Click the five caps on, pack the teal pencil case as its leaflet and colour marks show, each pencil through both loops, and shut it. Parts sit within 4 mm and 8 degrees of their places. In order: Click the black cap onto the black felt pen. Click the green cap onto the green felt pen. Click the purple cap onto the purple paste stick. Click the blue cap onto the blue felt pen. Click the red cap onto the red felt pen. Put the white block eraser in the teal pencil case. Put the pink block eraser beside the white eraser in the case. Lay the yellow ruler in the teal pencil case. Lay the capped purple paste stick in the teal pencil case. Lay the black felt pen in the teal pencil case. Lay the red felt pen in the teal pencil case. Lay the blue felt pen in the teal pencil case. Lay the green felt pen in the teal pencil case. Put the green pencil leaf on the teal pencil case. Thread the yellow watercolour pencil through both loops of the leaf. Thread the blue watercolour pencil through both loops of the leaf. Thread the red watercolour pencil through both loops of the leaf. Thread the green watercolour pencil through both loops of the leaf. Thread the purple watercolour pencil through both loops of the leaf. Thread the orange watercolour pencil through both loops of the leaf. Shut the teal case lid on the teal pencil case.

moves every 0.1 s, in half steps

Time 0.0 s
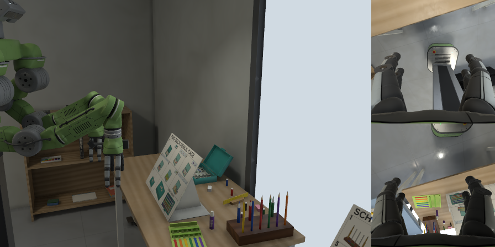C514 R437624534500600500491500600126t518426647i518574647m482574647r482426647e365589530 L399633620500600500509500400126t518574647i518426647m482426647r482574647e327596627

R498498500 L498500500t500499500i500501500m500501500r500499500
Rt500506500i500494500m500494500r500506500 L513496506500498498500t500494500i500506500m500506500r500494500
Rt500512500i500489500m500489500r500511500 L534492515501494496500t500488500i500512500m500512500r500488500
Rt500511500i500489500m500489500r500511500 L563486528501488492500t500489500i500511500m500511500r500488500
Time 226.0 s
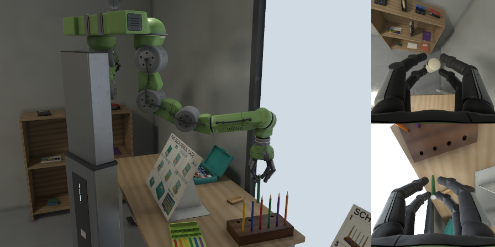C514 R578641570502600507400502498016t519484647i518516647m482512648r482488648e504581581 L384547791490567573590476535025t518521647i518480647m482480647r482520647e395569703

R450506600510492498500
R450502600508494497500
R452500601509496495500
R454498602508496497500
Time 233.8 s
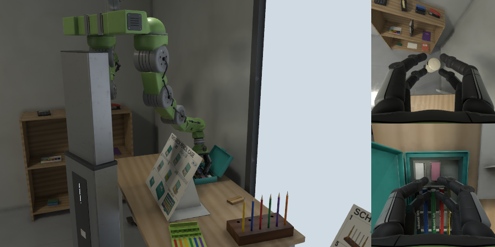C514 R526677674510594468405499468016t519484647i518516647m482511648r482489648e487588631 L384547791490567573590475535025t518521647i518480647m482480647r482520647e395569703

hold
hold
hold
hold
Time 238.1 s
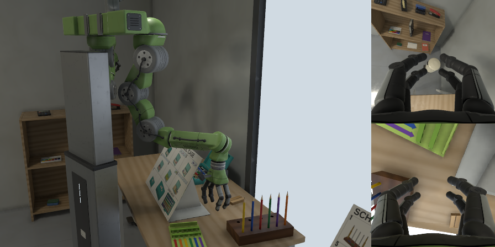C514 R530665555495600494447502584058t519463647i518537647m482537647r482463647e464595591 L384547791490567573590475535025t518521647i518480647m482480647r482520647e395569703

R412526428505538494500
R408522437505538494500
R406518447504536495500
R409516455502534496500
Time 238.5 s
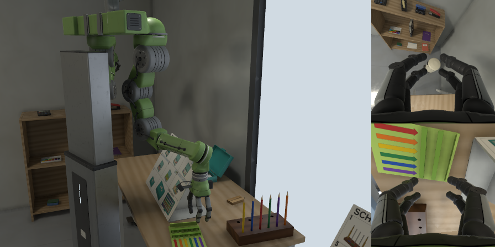C514 R513669542499600500470500595058t519463647i518537647m482537647r482463647e460595597 L384547791490567573590475535025t518521647i518480647m482480647r482520647e395569703

R428510466501528498500
R450508479500518500500
R475504488499510502500
R489502495
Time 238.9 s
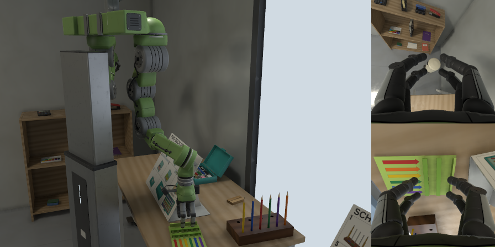C514 R502671537501600500484500599058t519463647i518537647m482537647r482463647e460595600 L384547791490567573590475535025t518521647i518480647m482480647r482520647e395569703

hold
hold
hold
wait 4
R501502498
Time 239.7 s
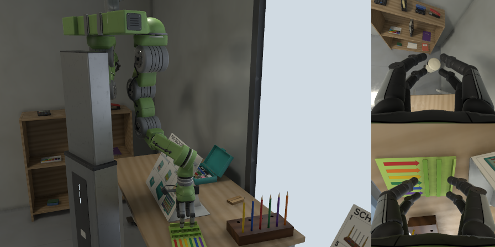C514 R501671537500600500485500599058t519463647i518537647m482537647r482463647e460595600 L384547791490567573590475535025t518521647i518480647m482480647r482520647e395569703

hold
R498502499
hold
hold
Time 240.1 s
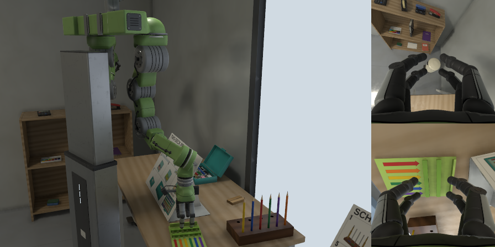C514 R501671537500600500485500599058t519463647i518537647m482537647r482463647e460595600 L384547791490567573590475535025t518521647i518480647m482480647r482520647e395569703

R504526497
R504552495
R504558497
R501546498
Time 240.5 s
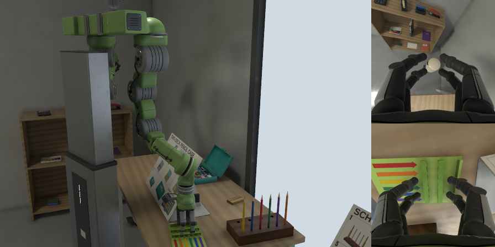C514 R502680536500600500485500599058t519463647i518537647m482537647r482463647e461597598 L384547791490567573590475535025t518521647i518480647m482480647r482520647e395569703

R501528498
hold
R500502500
hold
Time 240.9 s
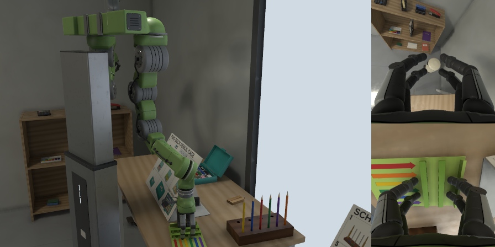C514 R502682537500600500485500599058t519463647i518537647m482537647r482463647e462598598 L384547791490567573590475535025t518521647i518480647m482480647r482520647e395569703

hold
Ri500501500m500501500
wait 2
Rt500506500i500494500m500494500r500506500
Rt500511500i500489500m500488500r500511500
Rt500512500i500488500m500488500r500512500
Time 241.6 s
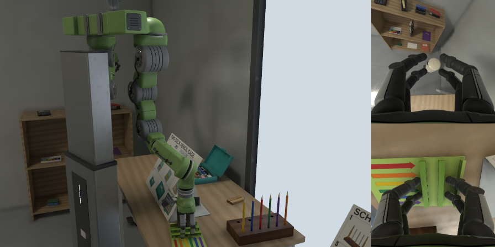C514 R502682537500600500485500599045t519470647i518531647m482531647r482469647e462598598 L384547791490567573590475535025t518521647i518480647m482480647r482520647e395569703

Rt500503499i500495499m500495499r500505499
Rt500505498i500492498m500492498r500508498
Rt500509497i500486496m500486496r500514496
hold
Rm500487497
Rm500488497r500513497
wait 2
R501476498
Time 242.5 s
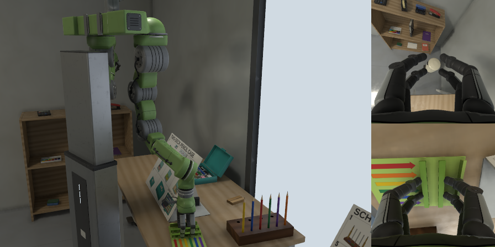C514 R502682537500600500485500599042t519471646i518529646m482529646r482471646e462598598 L384547791490567573590475535025t518521647i518480647m482480647r482520647e395569703

R504450500499500497500
R521426508499506488500
R540418519501514478500
R554412526502520472500
